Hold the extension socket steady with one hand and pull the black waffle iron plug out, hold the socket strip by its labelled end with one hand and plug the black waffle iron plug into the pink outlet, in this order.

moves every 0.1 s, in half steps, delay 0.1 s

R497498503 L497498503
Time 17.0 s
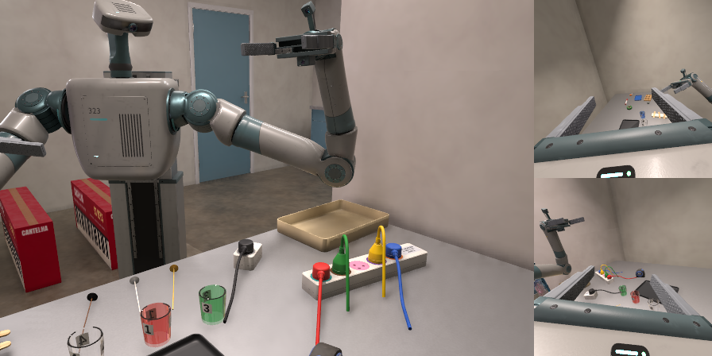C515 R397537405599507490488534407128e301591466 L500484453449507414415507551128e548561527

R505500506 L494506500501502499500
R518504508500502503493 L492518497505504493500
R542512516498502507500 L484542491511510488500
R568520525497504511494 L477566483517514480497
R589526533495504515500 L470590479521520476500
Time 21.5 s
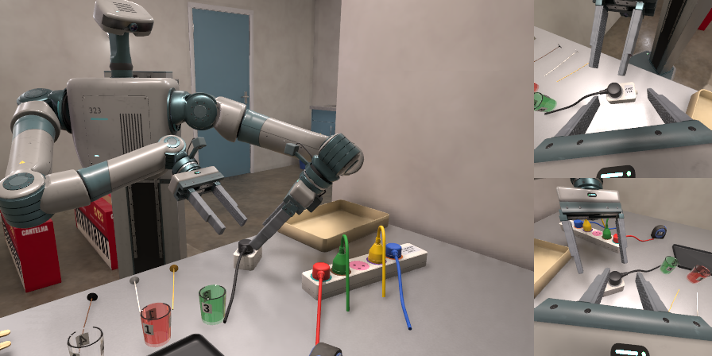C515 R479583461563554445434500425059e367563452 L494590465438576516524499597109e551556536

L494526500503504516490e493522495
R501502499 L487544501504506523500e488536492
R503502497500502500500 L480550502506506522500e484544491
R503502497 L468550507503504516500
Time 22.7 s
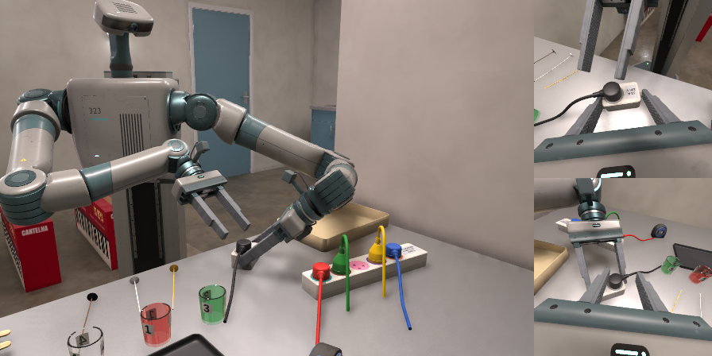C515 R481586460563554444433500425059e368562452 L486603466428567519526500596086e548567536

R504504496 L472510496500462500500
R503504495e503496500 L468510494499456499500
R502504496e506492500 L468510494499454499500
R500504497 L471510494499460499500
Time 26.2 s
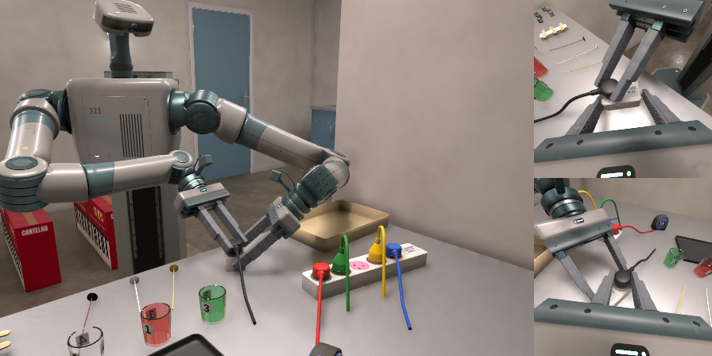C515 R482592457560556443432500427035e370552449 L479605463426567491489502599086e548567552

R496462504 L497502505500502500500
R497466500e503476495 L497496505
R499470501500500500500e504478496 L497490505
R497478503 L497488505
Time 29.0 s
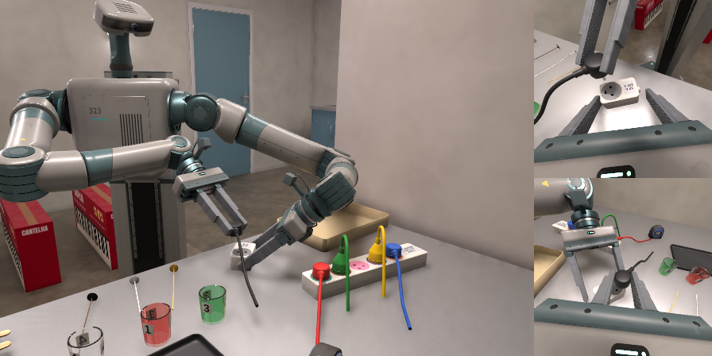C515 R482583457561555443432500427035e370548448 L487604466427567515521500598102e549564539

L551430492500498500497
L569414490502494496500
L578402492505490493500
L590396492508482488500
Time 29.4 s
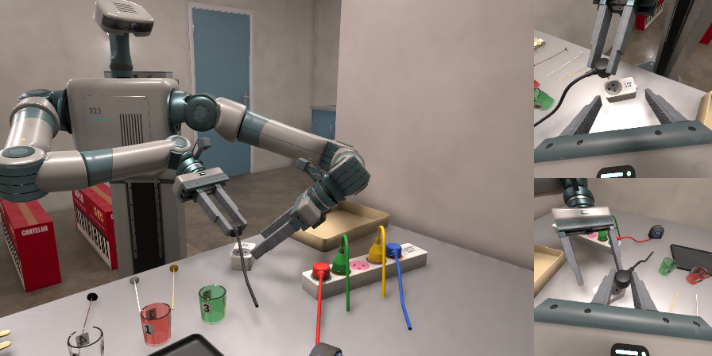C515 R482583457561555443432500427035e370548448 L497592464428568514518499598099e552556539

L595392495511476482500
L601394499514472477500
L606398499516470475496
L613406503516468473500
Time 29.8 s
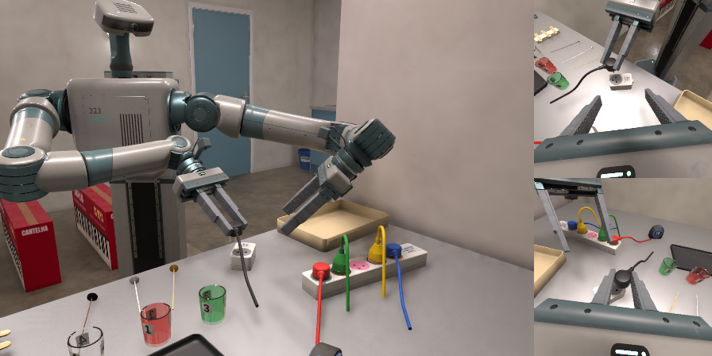C515 R482583457561555443432500427035e370548448 L513576463434574509504492600095e555541540

L622418504516466470500
L630436507515468465500
L637456509515468463496
L641486511512470460500
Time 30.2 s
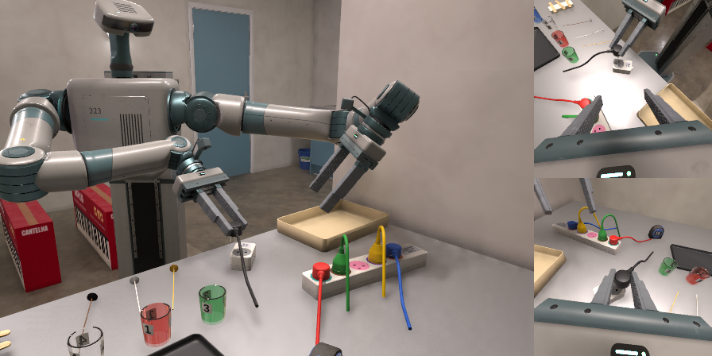C515 R482583457561555443432500427035e370548448 L530566463444583505487485598091e556535541

L644514511509470457500
L641544511507474456500
L637566509504476456496
L631586506501480459500e499518511
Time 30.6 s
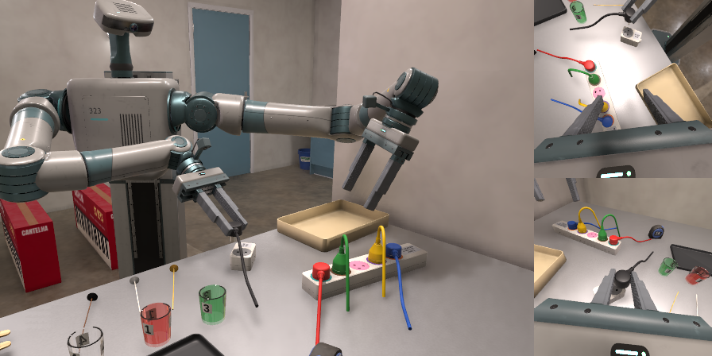C515 R482583457561555443432500427035e370548448 L555569464464593501466486593087e556534541

L624598504499482460500e499520514
L615604499498484462500
L603600499498486464500
L582584496497488470500
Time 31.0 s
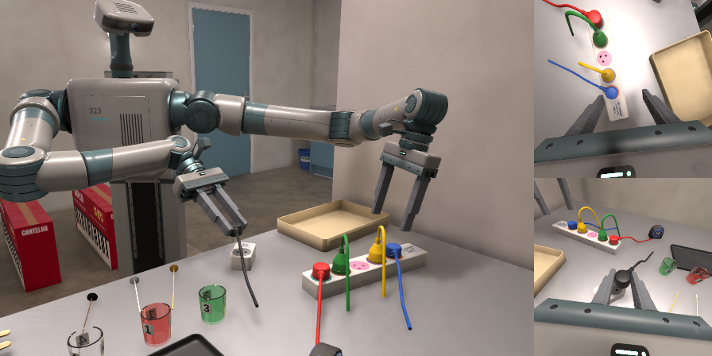C515 R482583457561555443432500427035e370548448 L572583464481598499456493590087e556536543

L561564499497492479500
L535538501498496486500
L517520501498498491500
hold
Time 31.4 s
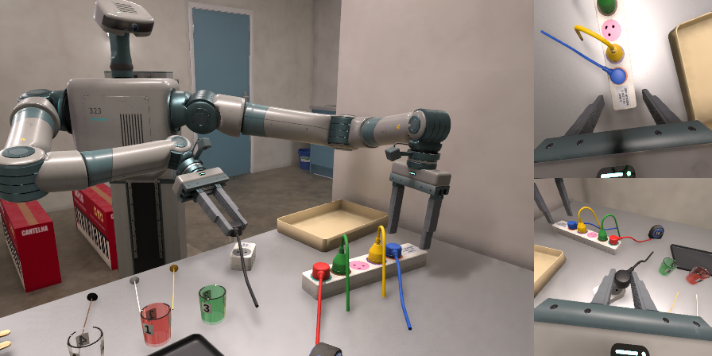C515 R482583457561555443432500427035e370548448 L581593464492600497452498588087e556539544

hold
hold
hold
L493512504499500499488
L490528504500500497500
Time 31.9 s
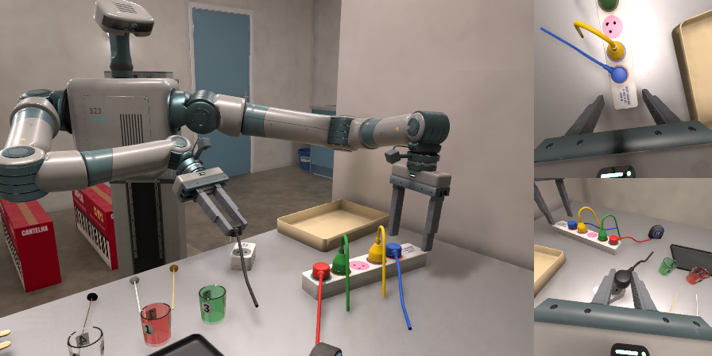C515 R482583457561555443432500427035e370548448 L582593463493600497452500588087e556540544

L487548504
L490558504
L493558504
L496548504
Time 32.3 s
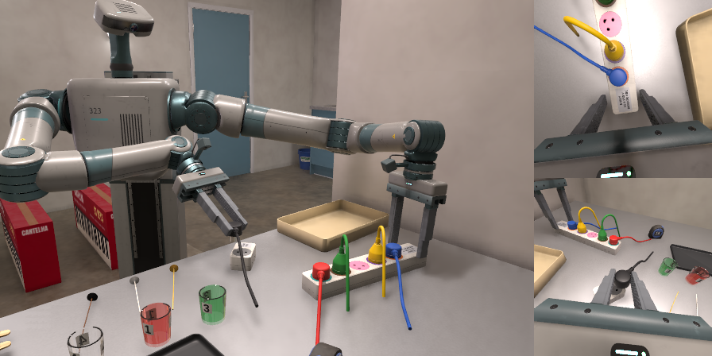C515 R482583457561555443432500427035e370548448 L580601463494600497452500588075e555544545

L497530503
hold
L497504503
hold
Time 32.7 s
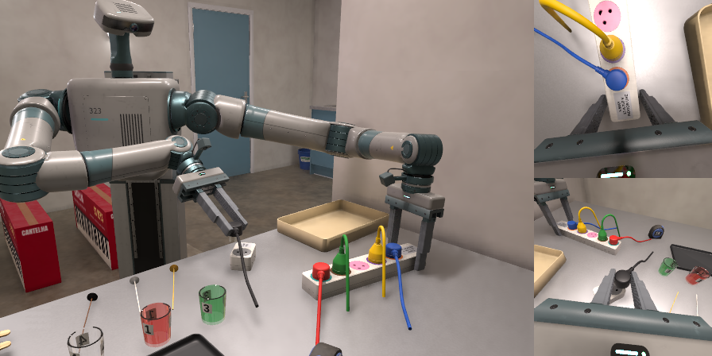C515 R482583457561555443432500427035e370548448 L580606463494600497452500588075e555545545

L497498503500500500460
L497498503500500500460
L497496503500500500460
L497496503500500500490
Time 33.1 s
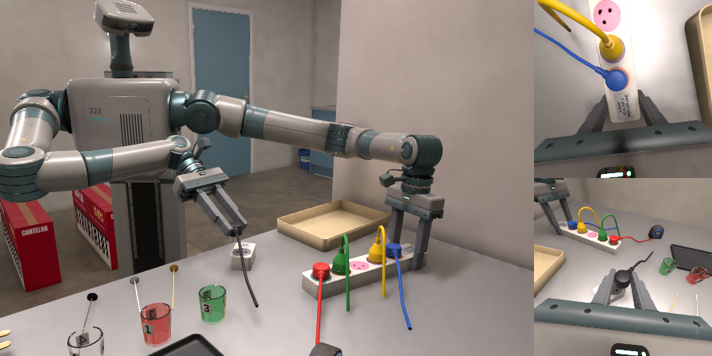C515 R482583457561555443432500427035e370548448 L580606463494600497452500588062e555545545

L497496505500500500490
L495496515500500500490
L490494531500496500500
L479494554500490500500
L468494572500482500500e482560561
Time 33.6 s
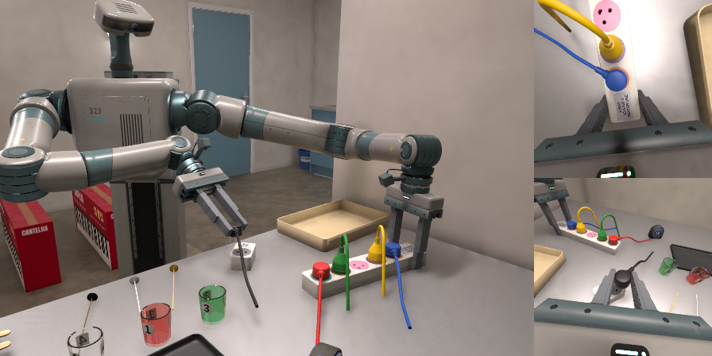C515 R482584457561555443432500427035e370548448 L580606465494600497451500587062e554547547

L456496571500472500500e482550567
L449494557500462500500e488524562
L443494527500454500500e496500541
L438494499500450500500e500492518
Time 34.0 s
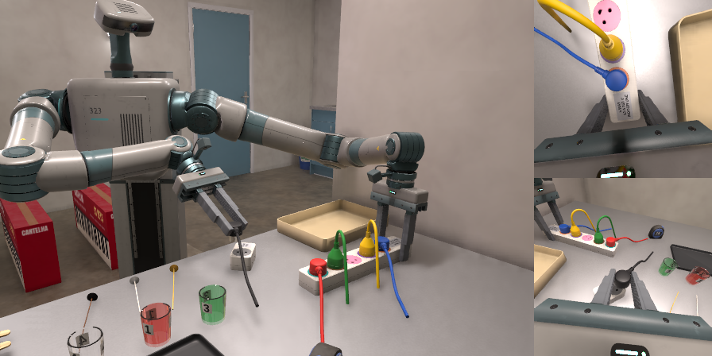C515 R482583457561555443432500427035e370548448 L574606475495600496440501580062e551556557

L499498501500500500500
hold
hold
L497496503
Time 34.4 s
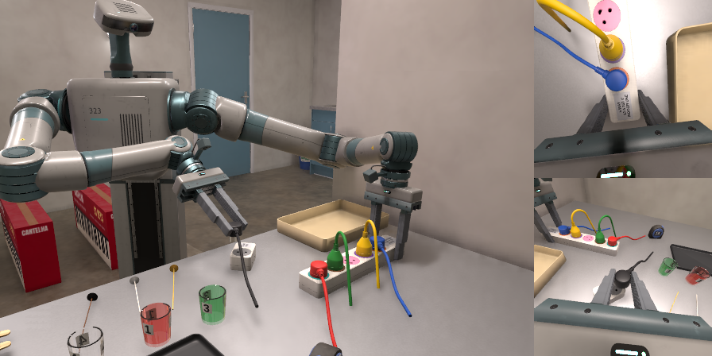C515 R482584457561555443432500427035e370548448 L572606475495600496436500576062e551556558

hold
R497498503
L499496501e497510494
Le493522493
Le489536485
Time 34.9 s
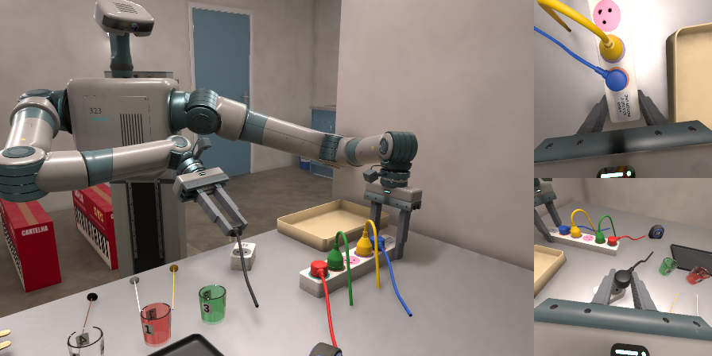C515 R482584457561555443432500427035e370548448 L572606476495600496435500576062e551556558

Le485546481
Le483550478
Le482552473
hold
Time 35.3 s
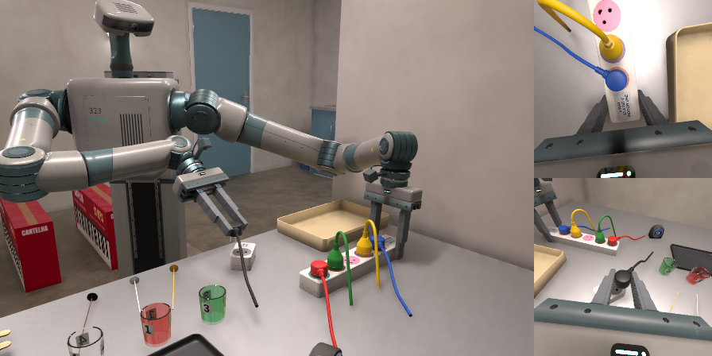C515 R482584457561555443432500427035e370548449 L572606476495600496435500576062e549565555

Le489528485
hold
hold
hold
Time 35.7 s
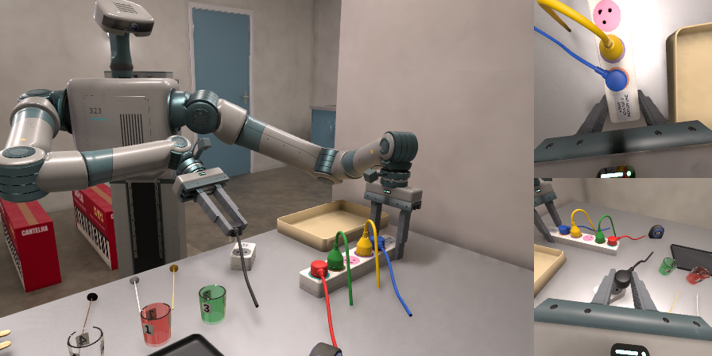C515 R482584458561555443432500427035e370548448 L572606476495600496435500576062e547568553

hold
L489496494499494499500
L483496483499486499500e507484496
L467494466499474499500e514466495
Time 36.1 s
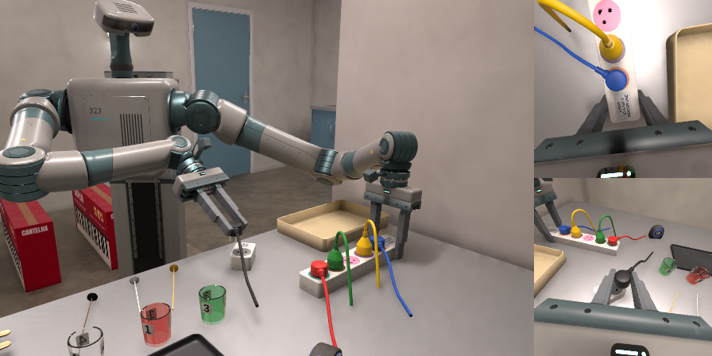C515 R482584458561555443432500427035e370548448 L571606475495600495434500575062e547568553

L453494453500464500500e523442493
L438494446500458500500e528428489
R499496501 L425496443500456500500e529416485
R500484497500498500500 L416496449499458499500e527418482
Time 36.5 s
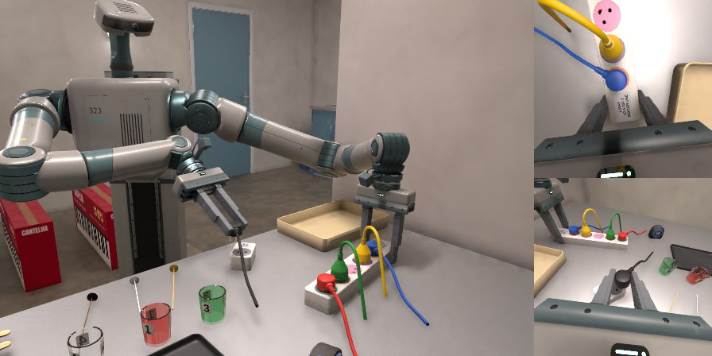C515 R482584457561555443432500427035e370548449 L564606467496600495419500559062e551559552

R503468495499494499500 L409496455499460499500
R509444486499490499500 L403496466500464500500
R514422480499486499500 L399496475500468500500
R519402473499484499500 L396496486500472500500
